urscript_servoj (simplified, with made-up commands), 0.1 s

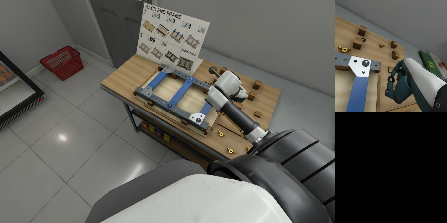R joints -10 40 111 2 -100 94, 323 -500 106, 0 0 -100, 7 -100 0, 9, tips 18 30 107, 18 63 108, 7 45 65, -10 41 58, -21 41 52. Torso joints 440. Base. Head -26 57. Camera 52 -37 709, 48 -23 -84, -44 -90 0
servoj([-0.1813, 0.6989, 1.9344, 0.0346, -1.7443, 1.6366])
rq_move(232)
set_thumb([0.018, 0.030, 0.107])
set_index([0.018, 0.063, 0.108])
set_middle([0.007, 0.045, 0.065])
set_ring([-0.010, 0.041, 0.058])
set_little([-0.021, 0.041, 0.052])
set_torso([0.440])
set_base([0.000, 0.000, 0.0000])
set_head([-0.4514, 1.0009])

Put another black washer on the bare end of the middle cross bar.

servoj([-0.1834, 0.6997, 1.9375, 0.0347, -1.7462, 1.6375])
rq_move(255)
set_thumb([0.018, 0.032, 0.105])
set_index([0.019, 0.058, 0.106])
set_middle([0.007, 0.044, 0.066])
set_ring([-0.010, 0.041, 0.057])
set_base([0.043, -0.004, 0.0596])
